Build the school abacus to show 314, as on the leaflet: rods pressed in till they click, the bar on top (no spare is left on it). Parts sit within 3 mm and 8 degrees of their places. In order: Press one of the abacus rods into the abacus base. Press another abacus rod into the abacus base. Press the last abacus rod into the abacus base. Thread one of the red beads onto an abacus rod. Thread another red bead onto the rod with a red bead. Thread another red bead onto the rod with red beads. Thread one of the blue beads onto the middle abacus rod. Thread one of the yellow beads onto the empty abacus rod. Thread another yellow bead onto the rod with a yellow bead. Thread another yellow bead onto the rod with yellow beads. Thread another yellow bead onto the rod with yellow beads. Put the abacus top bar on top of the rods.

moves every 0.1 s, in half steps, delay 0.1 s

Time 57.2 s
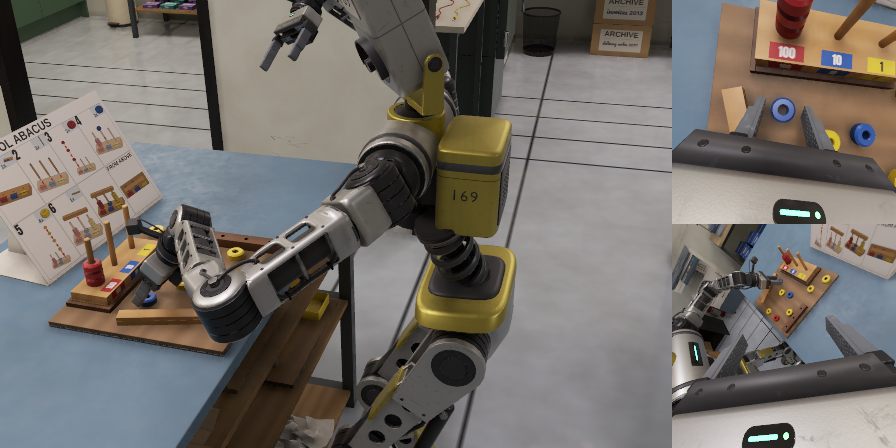C528 R462630681457559431441540570110e544640717 L400710575447582524540500591051e453662495

hold
L500504500
hold
hold
L500500500500500500460
L500500500500500500460
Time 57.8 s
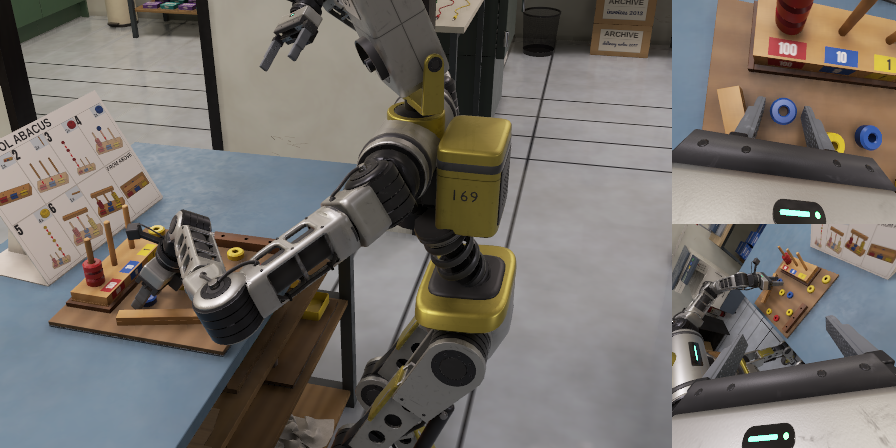C528 R462630681457559431441540570110e544640717 L399712576447581524541500591049e453663495

L500500500500500500460
L500500500500500498490
L500496500500500500490
L498482502500500500490
L494462506
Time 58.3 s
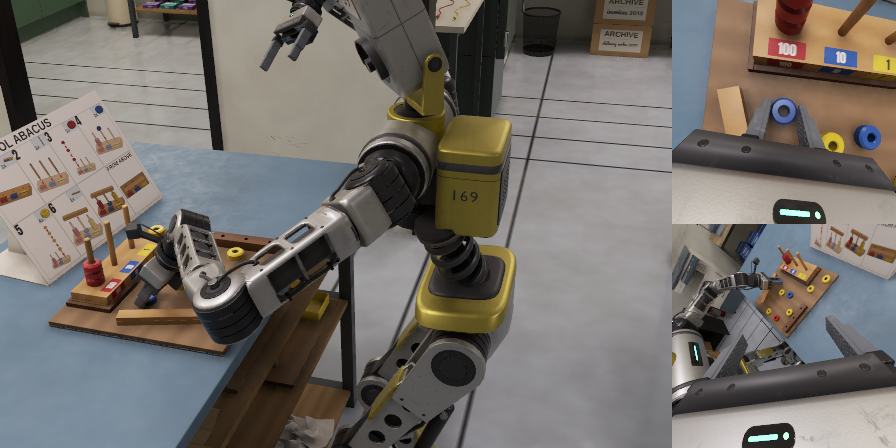C528 R462630681457559431441540570110e544640717 L399710576447582524541500591035e453662495

L485442519
L473428531500498500500e470474533
L466422540498496500500
L464422542
L464424544500498500500
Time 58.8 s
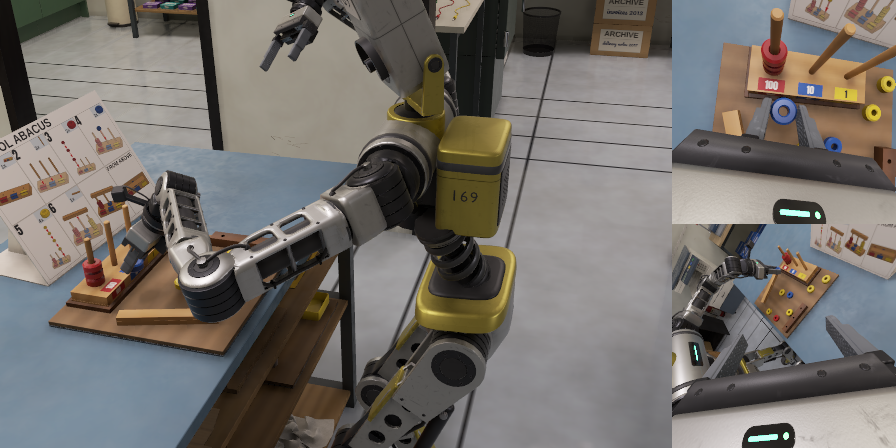C528 R462630681457559431441540570110e544640717 L393694583447582522539500592035e447658502

L462424544502496502500
L458432548
L456444550500498502500
L460472548500498500500
L466498540
